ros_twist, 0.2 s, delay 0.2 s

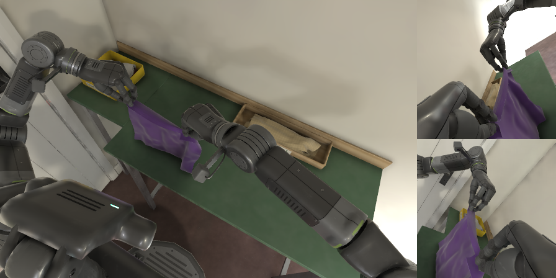R 431 41 250, 14 39 -91, 31 86 41, 0, tips 13 42 125, 23 45 124, 7 55 128, -10 43 56, -22 42 51. L 434 238 249, 16 -39 -91, -33 84 -42, 0, tips 15 -39 125, 24 -51 126, 6 -52 125, -10 -43 56, -22 -42 51. Base. Camera 146 -154 775, 47 23 -85, 49 -87 4

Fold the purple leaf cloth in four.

right_twist: {linear: {x: 0.075, y: 0.005, z: -0.055}, angular: {x: -0.05, y: 0.04, z: -0.02}}
right_gripper: {position: 0.000}
right_thumb: {thumb_x: 0.000, thumb_y: 0.000, thumb_z: 0.000}
right_index: {index_x: 0.000, index_y: 0.000, index_z: 0.000}
right_middle: {middle_x: 0.000, middle_y: 0.000, middle_z: 0.000}
right_ring: {ring_x: 0.000, ring_y: 0.000, ring_z: 0.000}
right_little: {little_x: 0.000, little_y: 0.000, little_z: 0.000}
left_twist: {linear: {x: 0.077, y: 0.007, z: -0.057}, angular: {x: 0.04, y: 0.01, z: -0.01}}
left_gripper: {position: 0.000}
left_thumb: {thumb_x: 0.000, thumb_y: 0.000, thumb_z: 0.000}
left_index: {index_x: 0.000, index_y: 0.000, index_z: 0.000}
left_middle: {middle_x: 0.000, middle_y: 0.000, middle_z: 0.000}
left_ring: {ring_x: 0.000, ring_y: 0.000, ring_z: 0.000}
left_little: {little_x: 0.000, little_y: 0.000, little_z: 0.000}
cmd_vel: {linear: {x: 0.000, y: 0.000}, angular: {z: 0.00}}
